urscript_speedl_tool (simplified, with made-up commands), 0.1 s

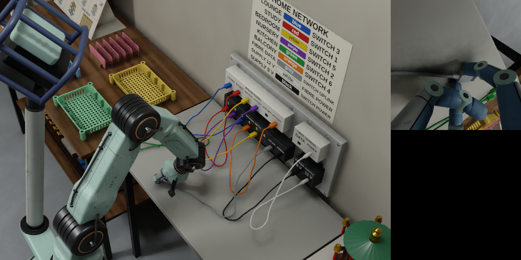R -102 1454 1234, -42 85 31, -68 -52 52, 29, tips 0 28 102, 18 10 146, -17 9 147. Base. Camera 1465, 0 70 72, 100 -1 0

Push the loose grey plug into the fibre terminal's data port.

speedl(in_tool([0.000, 0.000, 0.000, 0.00, 0.00, 0.00]), a=5)
rq_move(244)
set_thumb([0.000, 0.000, 0.000])
set_index([-0.020, -0.014, -0.008])
set_middle([0.000, 0.000, 0.000])
set_base([0.000, 0.000, 0.00])
